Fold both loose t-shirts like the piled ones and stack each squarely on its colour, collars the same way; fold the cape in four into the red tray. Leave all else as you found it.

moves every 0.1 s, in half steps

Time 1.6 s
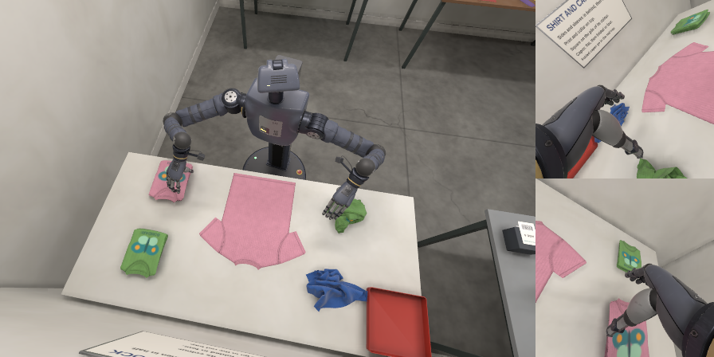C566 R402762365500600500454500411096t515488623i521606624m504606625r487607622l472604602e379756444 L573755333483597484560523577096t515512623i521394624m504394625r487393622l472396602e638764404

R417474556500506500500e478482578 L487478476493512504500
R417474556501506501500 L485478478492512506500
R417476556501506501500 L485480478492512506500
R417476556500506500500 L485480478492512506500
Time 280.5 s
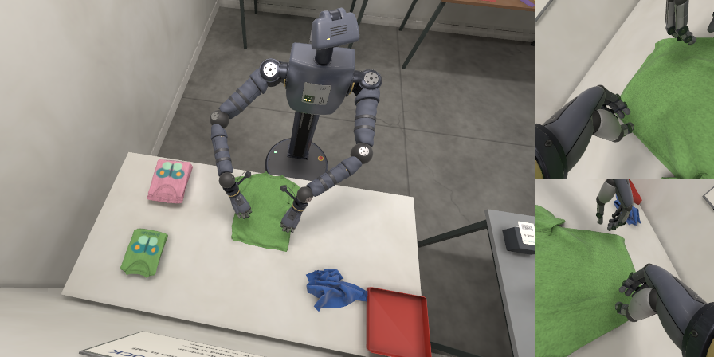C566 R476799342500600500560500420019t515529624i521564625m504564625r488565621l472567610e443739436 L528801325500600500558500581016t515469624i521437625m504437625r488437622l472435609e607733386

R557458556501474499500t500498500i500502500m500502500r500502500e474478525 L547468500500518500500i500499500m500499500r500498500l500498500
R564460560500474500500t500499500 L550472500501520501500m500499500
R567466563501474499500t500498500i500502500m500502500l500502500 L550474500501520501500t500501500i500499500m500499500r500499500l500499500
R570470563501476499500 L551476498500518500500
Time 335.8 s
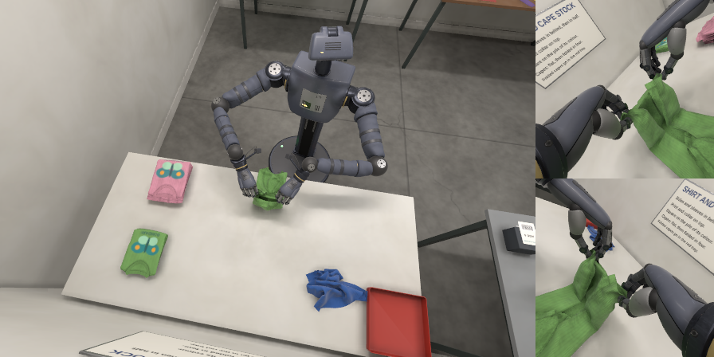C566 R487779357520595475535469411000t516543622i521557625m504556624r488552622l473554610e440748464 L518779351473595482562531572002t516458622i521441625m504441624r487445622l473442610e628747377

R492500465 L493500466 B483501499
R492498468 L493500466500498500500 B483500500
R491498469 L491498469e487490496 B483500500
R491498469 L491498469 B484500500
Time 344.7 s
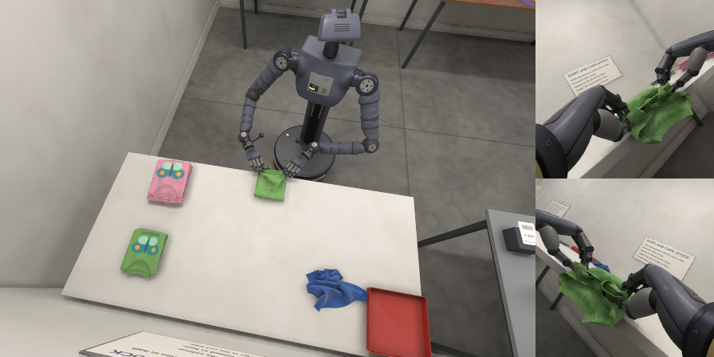C566 R494812406537561430523421443013t515534624i521562625m504563625r488560622l473561610e477797530 L529813401442561446540579547015t515467624i521437625m504436625r487438622l472435610e647791434

R498506520499500499500t499487502i500510501m500509501r500510500l500510500 L508506515499500501500t499512502i500492501m500493501r500491500l500492500
R498508520497500500500t500495500i500503500m500503500r500506500e506504520 L508506518t500505500i500497500m500498500r500495500
R499508521496500499500t500495500i500505500m500505500r500506500l500508500e506504520 L508510521499500501500t500504500i500496500m500496500r500495500l500495500
R499508524t500499500i500501500m500501500r500502500l500503500e511504521 L509508522497500503500i500499500m500498500r500498500l500498499
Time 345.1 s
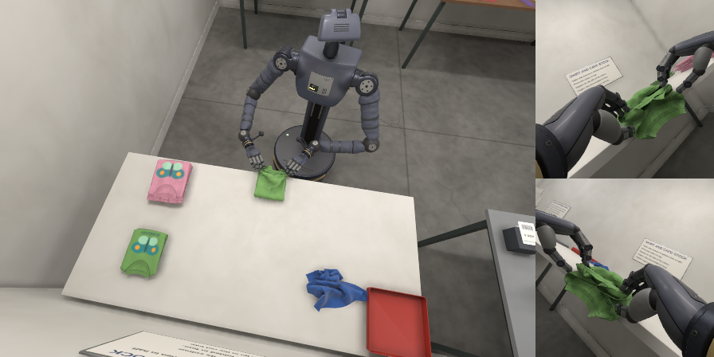C566 R494814411537560429522420444027t515526625i521568625m504568625r488568622l472570609e479798534 L531814405442560445539580546028t515475625i521431625m504432625r487431622l472429610e648792437

R499508524499500499500t500497500i500503500m500502500r500503500l500503500e512506519 L509508522497500503500t500502500i500498500m500498500r500498500l500498499
R501508523497500500500m500502500l500503500e512506519 L509508522497500503500t500502500i500498500m500498500r500498500
R499506521496500499500i500502500r500502500l500502500e513506518 L509506520497500503500
R499504521494500497500t500498500i500502500m500502500r500502500l500502500e516506518 L508504521496500504500t500502500l500498500
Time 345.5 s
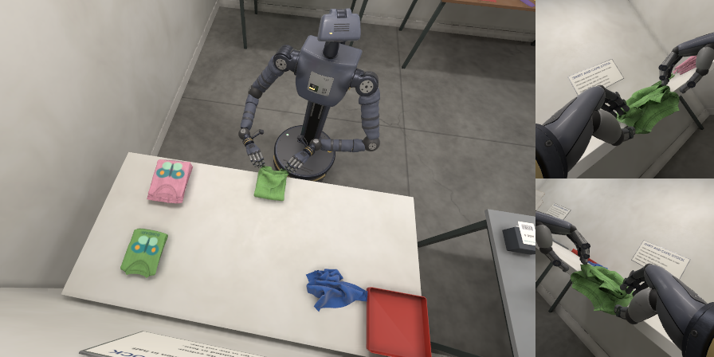C566 R494815416538558427521418446031t515524624i521570625m504570625r488571622l472573609e481799539 L533815409440557444537582544032t515477625i521429626m504429625r487429622l472427609e650793439

R499504521494500497500 L508504521494500503500i500499500m500499500r500499500
R501504523494500497500t500498500i500502500m500502500r500502500l500502500 L506504520494500503500i500499500m500499500r500499500
R499502521494500497500m500501500 L506504520496500504500
R501502520494500497500t500498500i500502500m500502500r500502500l500502500 L506502520496500504500t501502500i500498500m500498500r500498500l500498500
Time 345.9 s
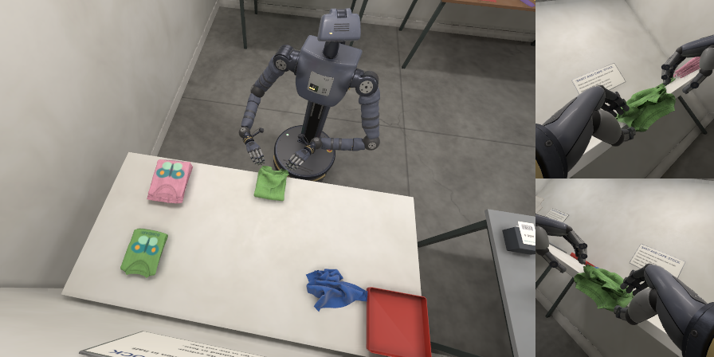C566 R493816420539554425520416450035t514522624i521572625m504572625r488573622l472575609e485801543 L534816414439554442535584541034t514478625i521428626m504428626r487428622l472426609e651795442

R501500520494500497500i500501500r500501500 L508500518496500504500
R502500521494500497500t501498500i500502500m500502500r500502500l500502500 L508500518496500504500t500502500i500498500m500498500r500498500l500498500
R501498520494500497500 L506498520494500503500e503502503
R501498520494498497500t500498500i500502500m500502500r500502500l500502500 L506496520494500503500t500502500i500498500m500498500r500498500l500498500
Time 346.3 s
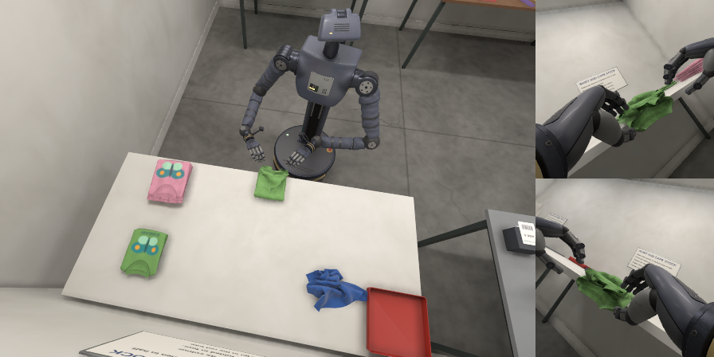C566 R494816425540550423518413454039t515520624i521574625m504574625r488575622l472577609e489802546 L536815418437550440532587538038t515480625i521426626m504426626r487426622l472424609e652796444

R501496520494498497500t500498500 L505496518496500504500
R502496518496500499500 L505496518496500504500
R500496511
R500498503497500500500
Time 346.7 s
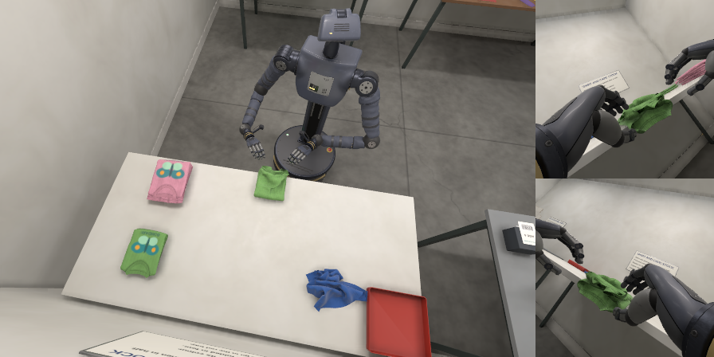C566 R494814428540547421517412456041t515519624i521575625m504575625r488576622l472578610e491802549 L536815421436547439530588536041t515481625i521425626m504425626r487424622l472422609e652796445

hold
R500502500500500500500 L500500500
Rt500496500i500504500m500504500r500504500l500504500 Lt500504500i500497500m500497500r500497500l500497500
R503504500496504499500 L496504502496496502500i500496500m500496500r500496500l500496500
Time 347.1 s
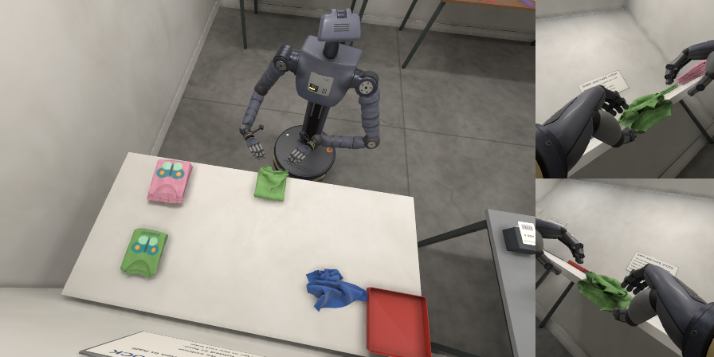C566 R494815428540546421517411457045t515517624i521577625m504577626r487577622l472580610e491802548 L536815421437547438530588536044t515483625i521424626m504423626r487423622l472421609e652796445

R507508498491510497500 L492510503492490506500i500497500m500497500r500497500l500497500
R507512498489512498500t500495500i500505500m500505500r500505500l500505500 L490512505490488507500t500506500i500494500m500494500r500494500l501497500
R507510498489512498500t500497500i500503500m500503500r500503500l500503500 L492510503490488505500t500503500i500497500m500497500r500497500l500497500
R508510497490512499500t500492500i500507500m500507500r500507500l500507499 L492510500490488505500t500508500i500492500m500493500r500492500l500493500
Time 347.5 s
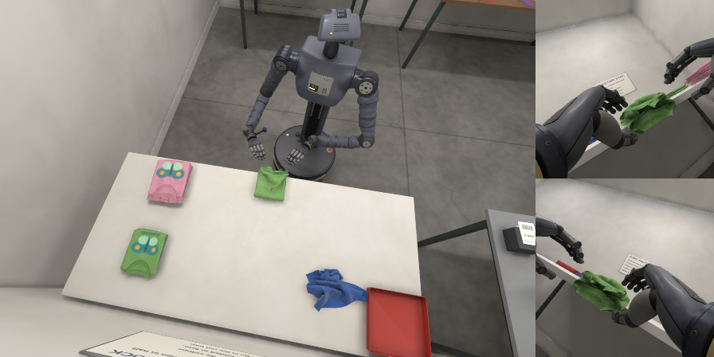C566 R495817427534539414512408463054t515512624i521582625m504582625r487582622l472585610e500806548 L535817421440539430524592532054t515488625i521418626m504418626r487418622l473417609e647800449

R508510497490514499500t500497500i500503500m500503500r500503500l500502500 L490508499490488505500t500503500i500497500m500497500r500497500l500496500
R507510496489514498500t500491500i500508500m500508500r500508500l501505499 L490508499492488506500t500509500i500492500m500492500r500492500l500494500
R507508496490512496500t500497500i500503500m500503500r500503500e538510492 L493508499492486506500t500503500i500497500m500497500r500497500l500497500
R510506495489512498500t500491500i500509500m500509500r500509500l501506498e535508492 L491508497490486505500t500509500i500491500m500491500r500491500l500494499
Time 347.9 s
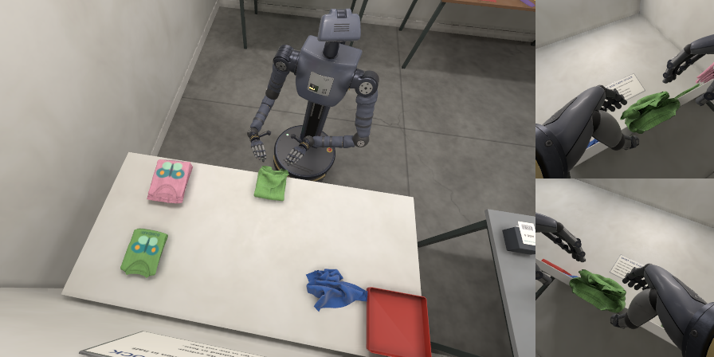C566 R496818426526532409507405469068t515505625i521588626m504588626r487589622l473590609e509809546 L533818420446532422517595527068t515495625i521412626m504412626r487411622l472409609e641803452

R510506495490512499500t500496500i500504500m500504500r500504500l500502500e539508488 L491506497490488505500t500504500i500496500m500496500r500496500
R508506494490512499500t500490500i500509500m500509500r500509500l500506498 L494506495492488506500t500510500i500491500m500490500r500491500l500492497
R507506493490510499500t500496500i500504500m500504500r500504500 L496506493492488506500t500505500i500496500m500495500r500496500l500494498
R505506489493506499500t500493500i500507500m500507500r500507500l499507497 L494504489493494504500t500507500i500494500m500493500r500493500l499492497
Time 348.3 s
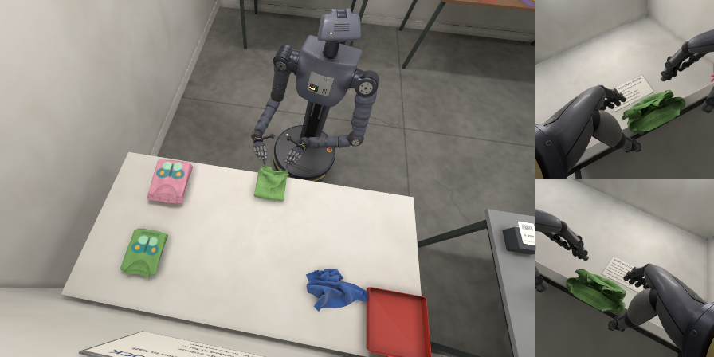C566 R498819425518524405504403476085t515497625i521597626m504596626r487597622l473596607e518810543 L532819419452524416511597522085t515504625i521403626m504403626r487403622l473403606e634805455

R504504481496502499500t500496500m500505500r500505500l499506497 L492504485496498502500t500505500i500495500m500495500r500495500l499494497
R504502476497500500500t500495500i500504500m500505500r500505500 L491504478497500500500r500495500l500496498
R502502472497500500500t501496499i500504499m500504499r500504500l500504498 L489502473497500500500t501504499i500496499m500496499r500496500l500496498
R500502467497500500500 L489500471497500500500
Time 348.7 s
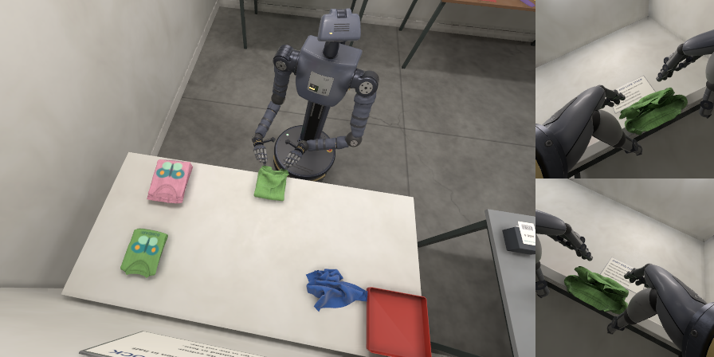C566 R498820419518522404503402479096t515491624i521602625m504602625r487603622l472600604e519811537 L530820414452522415510598519096t515509624i521397625m503398625r487397622l472398604e631805454

R498502468497500500500m500502500 L489502471497500500500
R496500469 L489502471
R496500472 L492500471
R498500470 L495498470
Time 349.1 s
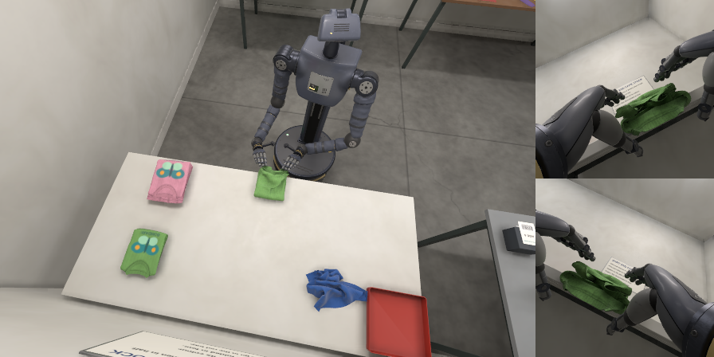C566 R498820412518521404504402480096t515490624i521604625m504604625r487604622l472603603e518811530 L528820407452521415510598518096t515510624i521396625m503396625r487396622l472397603e628804451

R496498469e486498474 L496498469
R493498469 L496498469
R494498472 L496498472
R497498483 L499498483
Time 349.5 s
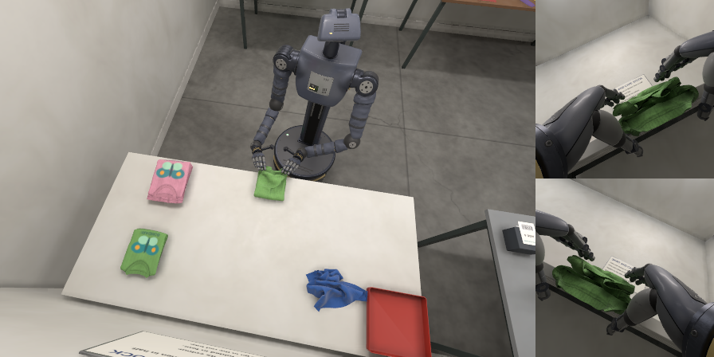C566 R497820406518521404503402480096t515490624i521604625m504604626r487604622l472603603e516811524 L527820401452521415510598518096t515510624i521396625m503396625r487396622l472397603e627803449

R500498494
hold
hold
hold
Rt500502501i500498501m500498500r500499500l500499501 Lt500498501i500502501m501501501r501501500l500501501
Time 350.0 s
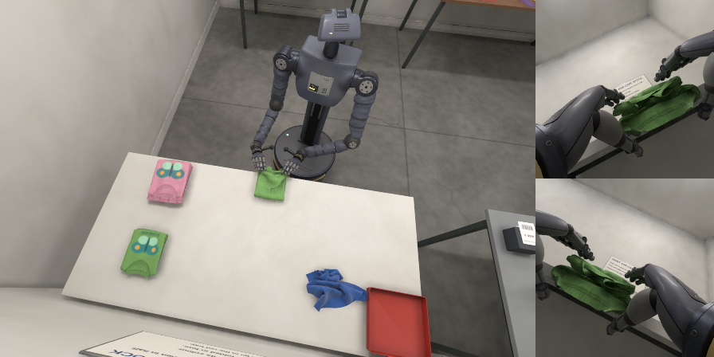C566 R497820406518521404504402479096t515490624i521604625m504604626r487604622l472603603e516811524 L527820401452521415510598519096t515510624i521396625m503396625r487396622l472397603e627802448

L500500500
Rt500503501i500497501 Lt500497501i500503501m500503501
Rt500503501i500497501r500498500l500499501 Lt500496501i500503501m500502500r500502500l500501501
Rt500501500i499500500m500499500r500499500l500501500 Lt500499500i499500500m500500499r500501500l500499500
Rt500503501i499500500r500499500l500499500 L500498500t499497501i499500500m500499500r500502500l500501501
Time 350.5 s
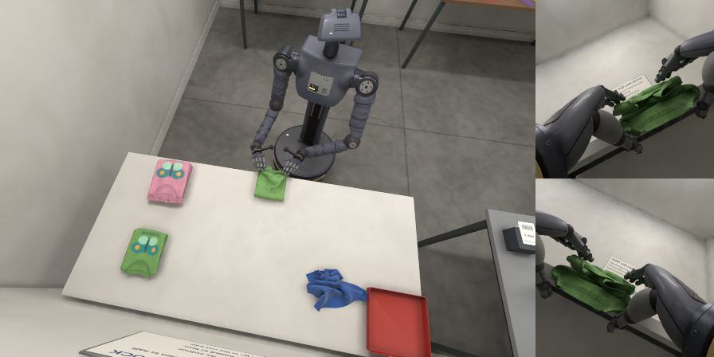C566 R497820406518521404504402479093t516494625i521601626m504602625r487602622l472601604e516811524 L527820401452521415510598518092t516506625i521399626m504399626r488398622l472399604e627802448

Rt500508502i500497501m500498500 Lt499501500i500498500m500501500r500501500
Rt499499500i500501500m500499500l500501499 Lt500498500
Rt499500500r500498500l500499501 Lt500493501i500502500m500503500r500502500l500501501
R500498500t500503500i500501500m500499500r500496500l500497502 Lt500499500i500502500
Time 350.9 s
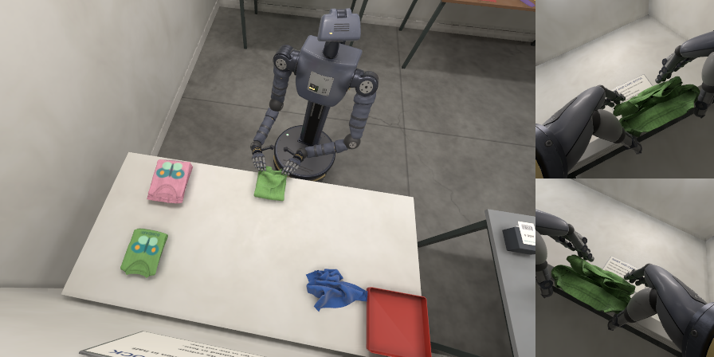C566 R497820406518521404504402479090t515496625i521600626m504601625r487601622l472601604e516811524 L527819401452521415510598519090t515505625i521400626m504400626r488399622l472401605e627802448

Rt500499499i500499499r500498500l500500501
Rl500499500 Li500498499
Rt500497499i500502499r500497500l500498501 Li500496498
Rt500498500i500501500m500499500r500501500l500501500
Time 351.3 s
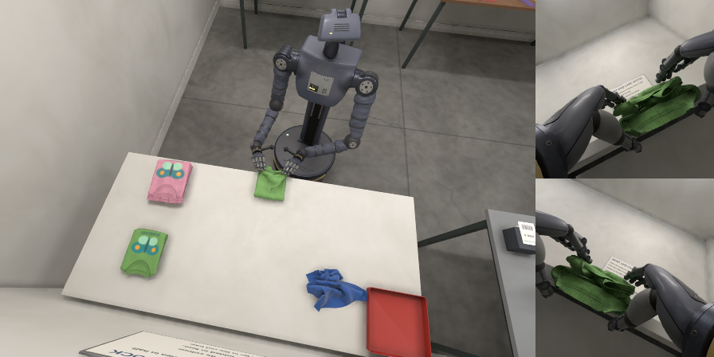C566 R497819406518521404504402479089t515495625i521599625m504600625r487599622l472597606e516811524 L527819401452521415510598518086t515505625i521405627m504401626r488400622l472401605e627802448

Rt500499500i500499500r500501500l500502499
Ri500498500 Lt500497501i500493499m500501500
Lt500500499i501492498l500499500
Li500497499l501500500
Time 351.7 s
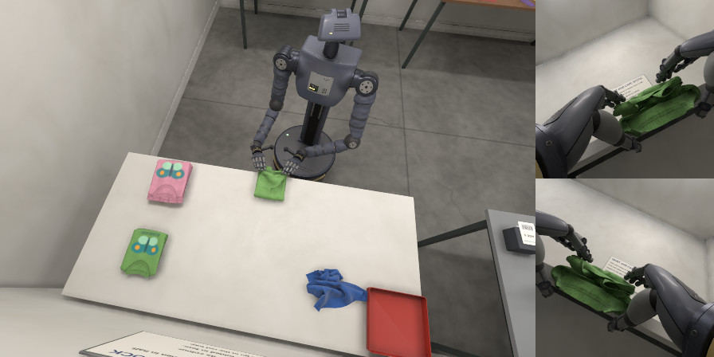C566 R497819406518521404504402479089t515494625i521599625m504599625r487599622l473598606e516811524 L527819401452521415510598518088t515504625i521400626m504401626r488400622l472400605e627802448

Lt501500500i500499500l500501500
Lt500501500i500502500
Rt500502500i500498500m500498500r500499500l499501500 Lt500499500m500501500r500502500l500501500
Rt500504501i500497501m500499500 Lt500498500i500499500m500500499
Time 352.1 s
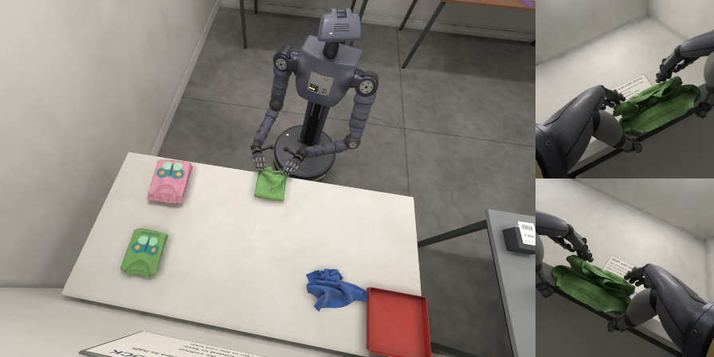C566 R497819406518521404504402479089t515495625i521599625m504599625r487599622l473598606e516811524 L527819401452521415510598518088t515504625i521401626m504402626r488401622l473404607e627802448

Rt500501500i500499500m500499500 L500498500t500493501i500501501m500502500
Lt499500500i500501500m499500500
Lt500495501i500504501m500502501
Rt500501500i500499500m500498500r500499500 Lt500502499i500497499m500501500l499498499
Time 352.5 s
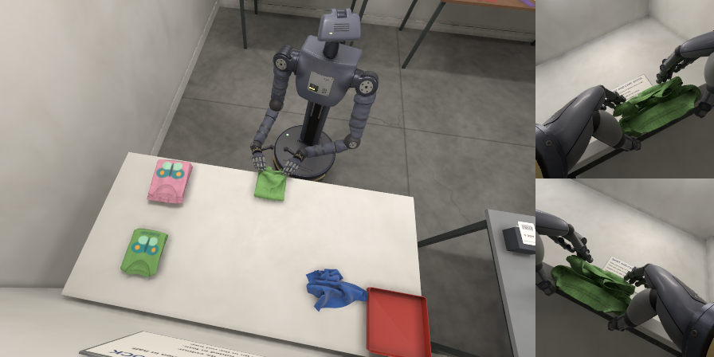C566 R497819406518521404504402479086t515496625i521597625m504598625r487599622l472598605e516811524 L527819401452521415510598519082t515501625i521404627m504403625r488402622l473405607e627802448

R500498500t500503501i500498501m500499500r500498500l501499501 Li500497498r500501500
Rt500501500i500499500m500499500r500499500l501500500 Li500496498
Rt500502500i500498500r500498500l500498501
Rt500507500i500496500m500498500
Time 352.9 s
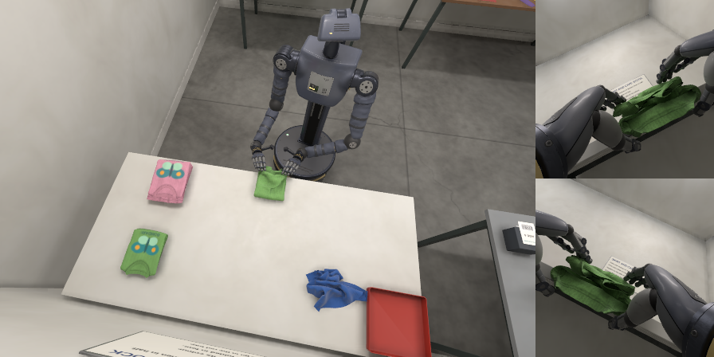C566 R497819406518521404504402479082t515498625i521595626m504597625r487597622l472597606e516811524 L527819401452521415510598518083t515502624i521405627m504404625r488403622l473407608e627802448

Rt500513501i500493501m500496500
Rt500498499i500501500m500499500 Lt500497500i500492498m500501500
Rm500501500 Lt500492501i500495499m500502500
Rt500493499i500503499m500501500r500499500l501499500 Lt500499500i500498498r500502500l499498499
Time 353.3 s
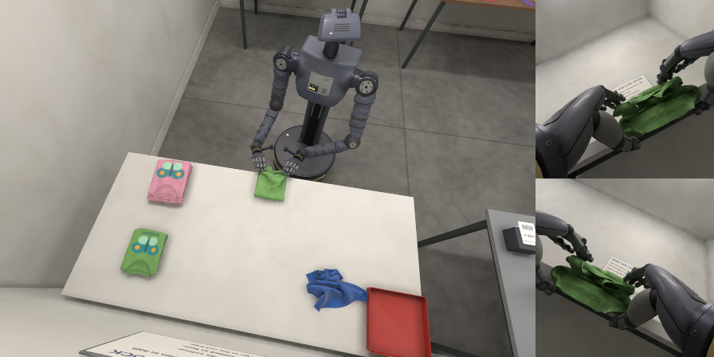C566 R497819406518521404504402479080t515500625i521594626m504595625r487596622l472596606e516811524 L527819401452521415510598518080t515498625i521400626m504405625r488403622l473407608e627802448

Rm500499500 Lt500499500i500501500m500501500
Rt500502500i500499500m500498500r500498500l500499501 L500498500t500495500m500502500r499503500l499498500
Rt500504500i500499500m500499500r500498500l500499501 Lt500500499i500503500
R500498500t500501500m500499500r500499500 Lt500501500r500502500
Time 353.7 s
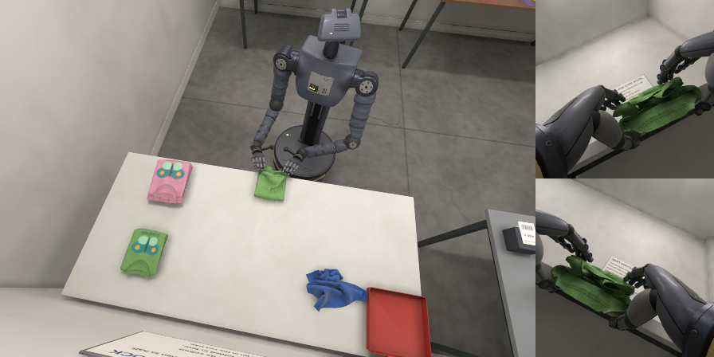C566 R497819406518521404504402479077t515502624i521593625m504594625r487594622l472595607e516811524 L527819401452521415510598519076t515496624i520403626m504407625r487406622l472406607e627802448

Rt500503500i500497500m500498500r500494500l500494502
Rt500499500i500499500m500499500r500499500l499500500 Li501502499
Rt500501500i500498500m500498500r500499500l500499500 Lt500498500i501498500r500503500l500502501
Rt500504500i500498500r500496500l500497501 Lt500493500i501500500m500502500l500503501
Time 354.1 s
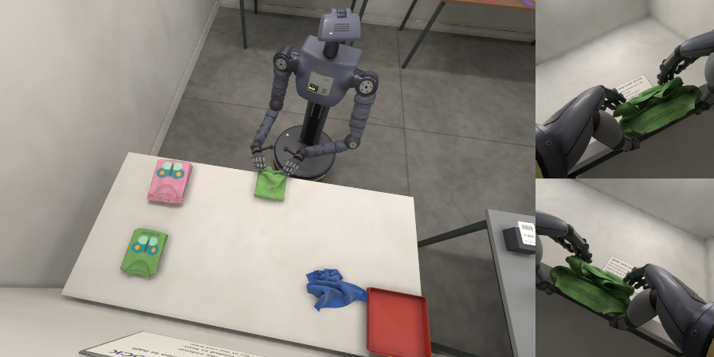C566 R497819406518521404504402479074t515502625i521591625m504592625r487592622l472592608e516811524 L527819401452521415510598518077t515498625i521404626m504407625r488408622l472406607e627802448

Rt500501500i500499500r500500499l501500500 Lt500501500m500501500r500501500l500501501
Rl501500500 L500498500t500496500i500505500m500502500r500503500l500503501
Rt499500500i500499500m500498500r500501500l500501500 Lt500501500i499500500r500501500l500501500
Rt500504500i500498500m500499500r500495500l500496501 Li499503500m500502500
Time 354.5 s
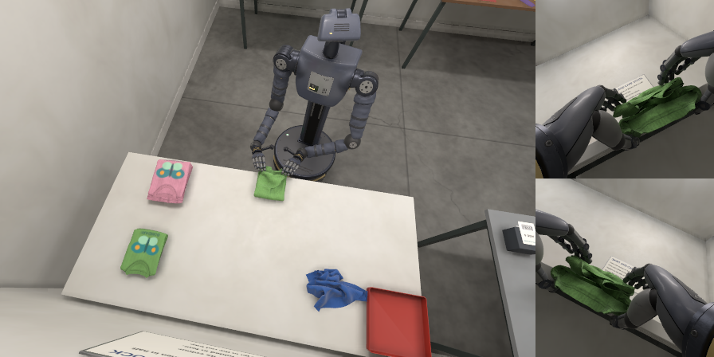C566 R497819406518521404504402479071t515504625i521590625m504591625r487591621l473592608e516811524 L527819401452521415510598518072t515495625i521406626m504409625r488410622l472409608e627802448

R500498500t500510500i500495500m500498500 Li500499500m500501500r500501500l500501500
Rt501514500i500493501m500497500 Lt500495500i500502500m500501500r500502500l500501501
Rt500509500i500494500m500496500r500497500l500497500 Lt500501500i500503500r500499500l500499500
Rt500505500i500496500m500496500r500496500l499498500 Lt500499500m500502500r500501500l500500501
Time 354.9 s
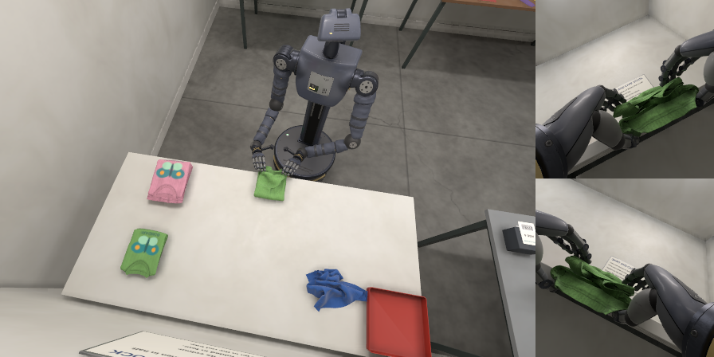C566 R496819406518521404504402479054t516516625i521583626m504587625r488585621l473586609e516811524 L527819401452521415510598518069t515494625i521409626m504410625r488411622l472409609e627802448

Rt500499500i500499500r500497500l500498500 Li500503500m500502500
Rt500494500i500503500m500500499r500501500l500502500 Lt500499500i500499500m500501500r500503500l500502500
Rt500491500i500505500m500502500r500505500l501501500 Lt500494500i500501500m500501500r500503500l500503500
Rt500491500l500504500 L499498501t500501500i500498500r500501500l501500500
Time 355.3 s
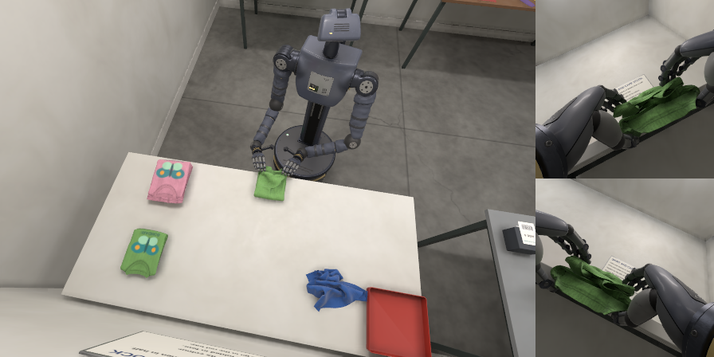C566 R496819406518521404504402479061t515510625i521586626m504587625r488586621l473587609e516811524 L527819401452521415510598518066t515492625i521410626m504412625r488414622l472412609e627802448

Lt500496500i500502500m500502500r500503500l500502500
Lt500503500m500501500r500498500l501501501
Rt500501500i500499500m500498500r500499500l500499500 Lt500500499i500500499m500502500r500499500l500500501
R501498501t500505500i500498500r500495500l500495500 Lt500501500i500498500m500501500r500499500l500499500
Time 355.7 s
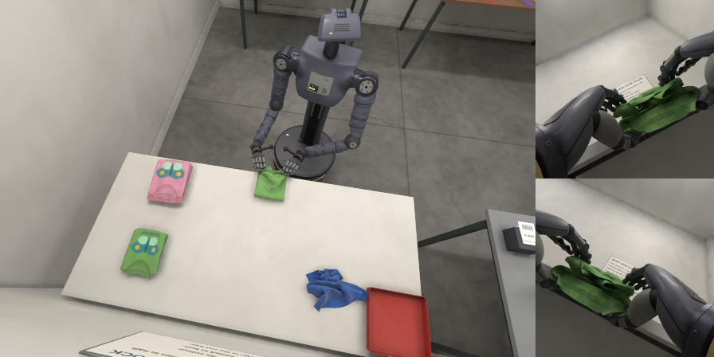C566 R496819406518521404504402479065t515507625i521587626m504587625r488587621l473588610e516811524 L527819401452521415510598518065t515493624i521411625m504413625r488413622l473412610e627802448

Rt500511500i500495500m500497500l500495500 Lt500495500i500501500r500503500l500503500
Rt500515499i500493500m500497500r500496500l500498499 Lt500500501i500503500r499500500l500499499
Rt500511499m500496500r500496500l499499498 Lt500499500i500502500m500502500r500501500l499497499
Ri500495499m500495499r500494500l499497498 Li500504500l499496498
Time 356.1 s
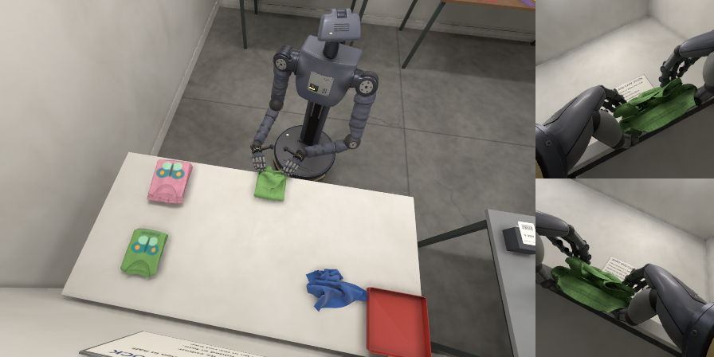C566 R497819406518521404504402479046t515520624i520580626m504583625r488581621l473582610e516811524 L527819401452521415510598518063t515491625i521412625m504414625r487414622l474416611e627802448

Ri500496500m500494500r500492500l499495499 Lt500496500i500501500m500501500r500504500l499500499
Rm500495500r500493500l500494500 Lt501490499i500504500m500502499l499500499
Rt500499500 Lt501484499i500506500m500504500r500504500l499500498
R500498500t500497501i501500500m500499500r500499500l500499500 L500498500i500507500m500505500r500503500l499500498
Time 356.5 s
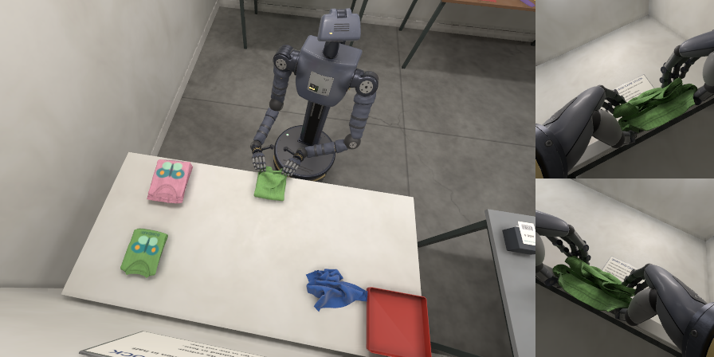C566 R497819406518521404503402479041t515521624i520577626m504578625r488574621l472576609e516811524 L527819401452521415510598518047t516480624i521418626m504418625r487418622l473418611e627802448

Rt500493501i501503500m500503500r500505500l500505500 Lm500505500r500505500l499503498
Rt500491501i500506500m500505500r500509500l501506500 Li500504500m500505500r500507500l499505499
Rt500492500m500505500r500509500l500509500 Lt499500500m500505500r500507500l500506500
Lt499501500r500506500l500505500
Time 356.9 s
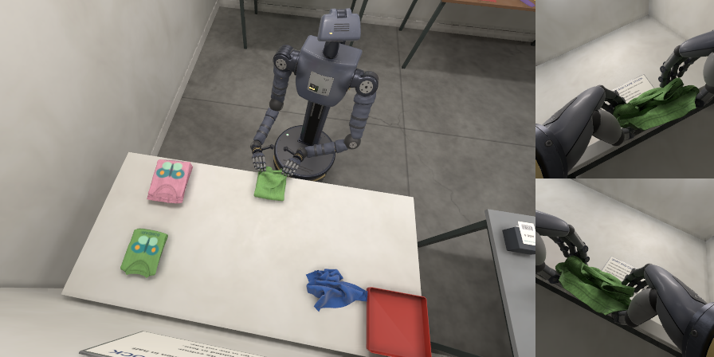C566 R497818406518521404503402479055t515512625i521582626m504582625r488582621l472584609e516811524 L527818401452521415510598518037t516475624i521423626m504424625r487426622l472424609e627802448

Li500502500m500503500r500504500l500504500
Lt500501500r500503500l500503500
Rt500501500i500499500m500499500r500499500l500498500
Lt500503501i500499500m500499500r500499500l500499500
Lt500507501i500497500m500496500r500494500l500494500
Rm500499500r500499500 Lt500510501i500495500m500493500r500490500l501492500
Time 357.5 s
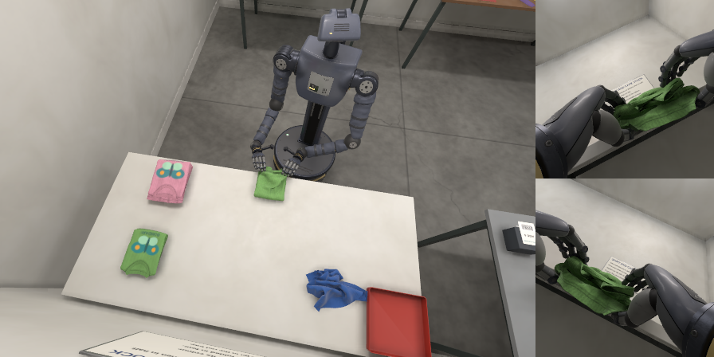C566 R497818406518521404504402479055t515512624i521582626m504582625r488583621l472584609e516811524 L527818401452521415510598518040t515479624i521423626m504425625r487427622l472425609e627802448

Lt500509500r500491500l501492500
Ll500494500
hold
hold
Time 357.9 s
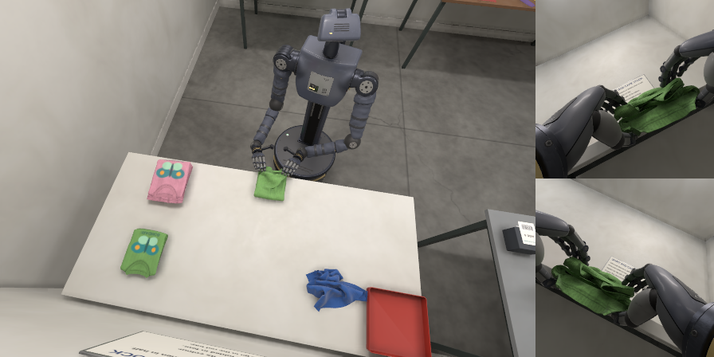C566 R497818406518521404504402479055t515512624i521582626m504582625r488582621l472584609e516811524 L527818401452521415510598518053t515487624i521419626m504419625r487419622l473416609e627802448

Rt500502500i500498500m500498500r500498500l500499500 Lt500499500i500501500m500501500r500501500l500501500
R500498500t500505500m500499500r500494500l500494500 L500498500
Rt500511499i500495499m500497499
Rt500514498i500493499m500496499r500495500l500495500
Ri500493499m500495499r500496500l500497500 Lt500498500i500502500m500502500r500502500l500502500
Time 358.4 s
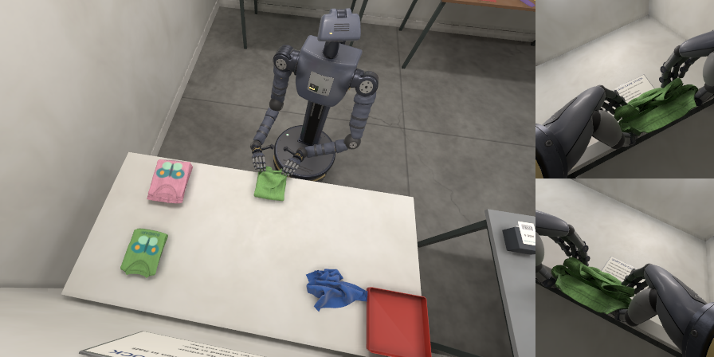C566 R497818406518521404503402479041t515521624i521577625m504579625r488577621l472578609e516811524 L527818401452521415510598518051t515486624i521420626m504420625r487419622l473418609e627802448

Rt500504499i500496500m500496500r500495500l500496500 Lt500496500m500501500r500506500l500506500
Ri500497500m500497500r500495500l500495500 Lt500498500m500501500r500502500l500501500
R500498500t500498501i500500501r500498500l500498500 L501498501t500496500i500502500m500501500r500505500l500505500
Rt500495502i500502501m500500501r500502500l500502500 Lt500491499i500505499m500503500r500504500
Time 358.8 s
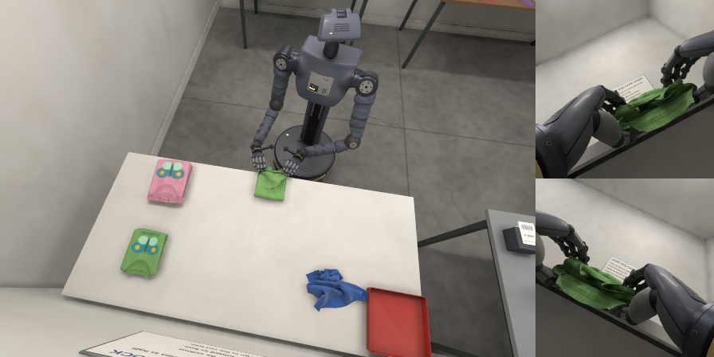C566 R497818406518521404503402479033t515525623i521572625m504575624r488571621l472573609e516811524 L527818401452521415510598518047t515484624i521422626m504421625r487423622l473421609e627802448

Rt500492502i500504501m500502501r500506500l501506500 Lt501486498i500508499m500505500
Rt500493501 Li500507499m500505499r500504500l500503500
Lt500495500m500504500r500504500l500504500
Rl500501500 Lt499500500i500502500m500503500r500505500l500505500
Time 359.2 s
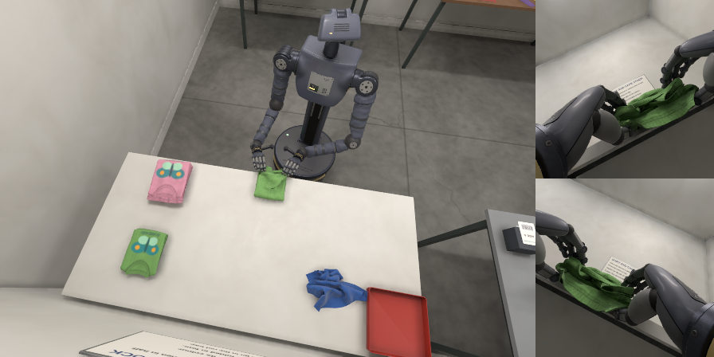C566 R497818406518521404504402479043t515517625i521576626m504576625r488577621l473579609e516811524 L527818401452521415510598518028t516471623i521430625m504426625r487429622l473426609e628802448

Lt499503500r500504500l500505500
Rt500501500i500499500m500499500r500499500l500499500 Lt500502500m500502500r500503500l500504500
Lt500503501m500501500r500501500l500501500
Lt500505501i500497500m500498500r500496500l500496500
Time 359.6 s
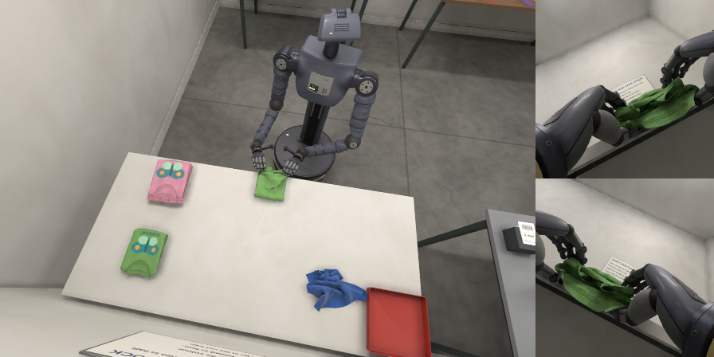C566 R497818406518521404504402479042t515518625i521575626m504576625r488576621l473578609e516811524 L527818401452521415510598518029t515474624i521430625m504429625r488433622l472431609e628802448

Rt500501500r500499500 Lt500507501i500495501m500496500r500492500l500492500
Lt500506501r500492500l500492500
hold
Lt500502500i500499500
hold
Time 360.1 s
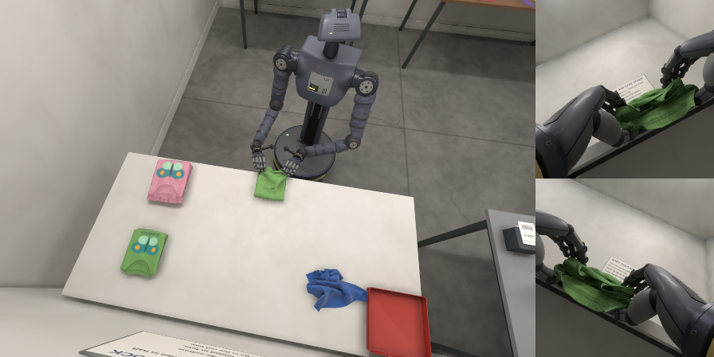C566 R497818406518521404504402479042t515518625i521575626m504575625r488576621l473578609e516811524 L527818401452521415510598518041t515481624i521425626m504425625r487424622l472422609e628802448

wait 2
Rt500501500m500499500r500499500l500499500 Lm500501500r500501500l500501500
hold
R500498500i500499500l500498500 L500498500t500499500i500501500
Rm500499500
hold
Rt500501500i500499500m500499500r500499500 Lt500499500i500501500m500501500r500501500l500501500
Lt500495499i500503499r500506500l500506500
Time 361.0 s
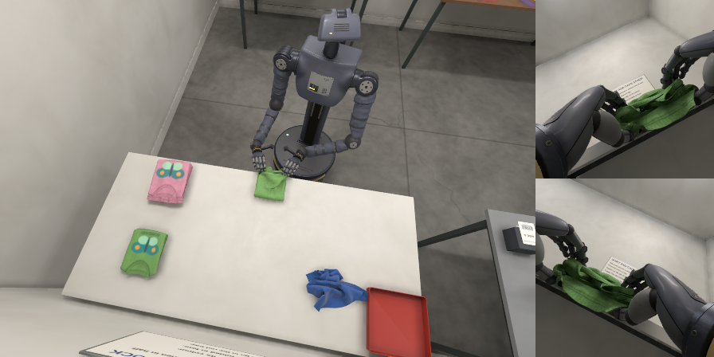C566 R497818406518521404504402479039t515519625i521574626m504574625r488575621l473576609e516811524 L527818401452521415510598518039t515480624i521427625m504426625r488426622l472424609e628802448

Lt501490499i500505499m500502500
Lt501489498i500506499m500502500
Ri500498500r500498500l500498500 Lm500502500r500503500l500503500
R500498500t499501500i500499500m500499500r500499500l500499500 Lt500498500m500502500r500503500l500503500
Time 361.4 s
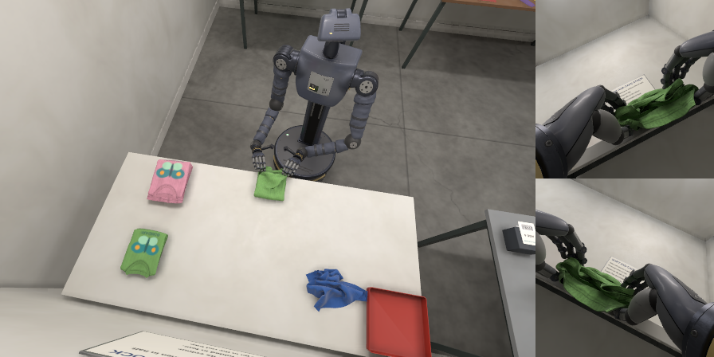C566 R497818406518521404504402479038t516520625i521573626m504574625r488573621l473575609e516811524 L527818401452521415510598518024t516470623i521432624m504428625r488432622l472430609e628802448

Rt499502500r500499500l500499500 L500498500m500502500r500503500l500503500
Rt500505499i500497499r500494500l500494500 Lt499503501i500500501r500501500l500501500
Rt501510498i500494498m500498499l500493500 Lt499505501i500497501m500499500r500497500l500497500
Rt501508499i500494499r500494500 Lt499506501i500496501r500495500l500495500
